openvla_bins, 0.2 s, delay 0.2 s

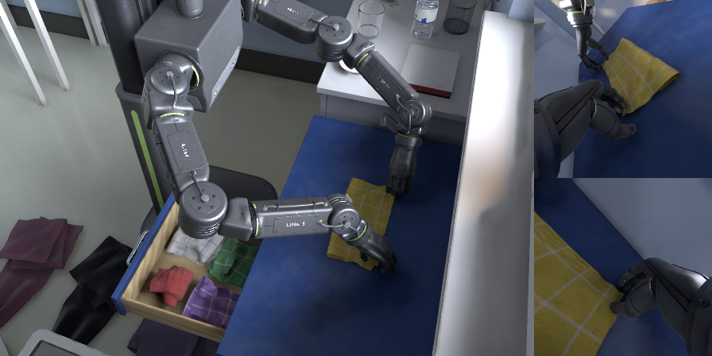R 257 194 1248, 3 64 77, 97 16 -16, 30, tips 12 18 104, 18 60 105, 3 61 105, -11 60 102, -23 62 91. L 332 16 1391, 3 64 77, 34 -73 59, 30, tips 13 -18 104, 18 -60 105, 3 -60 105, -11 -61 102, -23 -62 92. Base. Camera 1217, -3 -64 -77

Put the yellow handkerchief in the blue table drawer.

132 129 127 128 128 128 94 128 128 128 128 128 128 128 128 128 128 128 128 128 128 128 131 124 132 128 129 127 93 128 128 128 128 128 128 128 128 128 128 128 128 128 128 128 128 128 128
